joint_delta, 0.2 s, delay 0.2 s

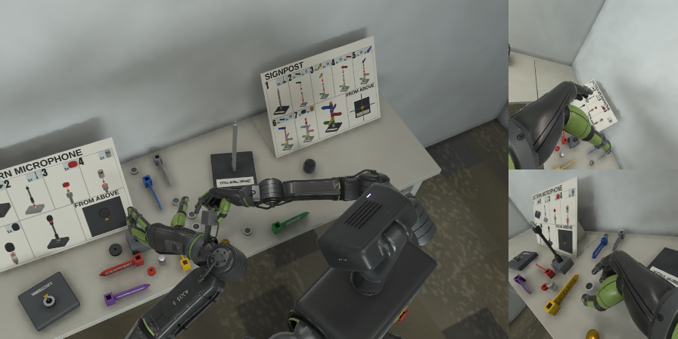R joints 35 33 -55 98 -148 34 -99, 532 -19 84, 8 77 -64, 99 -10 0, 30, tips 15 16 124, 15 77 126, 6 44 74, -10 40 66, -21 39 60. L joints 86 50 -48 142 40 -111 147, 452 185 493, 80 -48 -34, -51 -86 1, 96, tips 15 12 123, 21 -106 124, 4 -106 125, -13 -107 122, -28 -104 102. Torso joints 457. Base. Camera -91 540 1590, 35 -43 -83, -73 -68 5

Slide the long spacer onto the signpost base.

R500493497487498493497501t500499500i500500500m500500500r500500499l500499500
